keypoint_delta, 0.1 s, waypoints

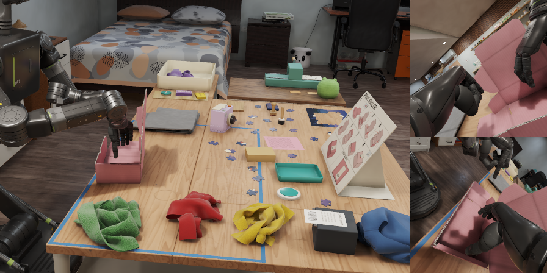R -278 679 1582, 5 100 0, -3 0 100, 90, tips 15 -6 124, 21 100 125, 4 99 125, -13 100 122, -27 98 106. L -323 615 1755, 67 74 1, -74 67 -6, 0, tips 21 -44 80, 18 -48 124, 7 -44 75, -10 -40 66, -23 -39 60. Base. Camera 1523, 2 37 93, 100 -4 0

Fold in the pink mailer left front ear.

R502506511498501496498501505t500500501i500499500m500500500r500500500l500502499 L498501500503497500503496500t500500499i500500500m500500500r500500500l501501500 B500500500
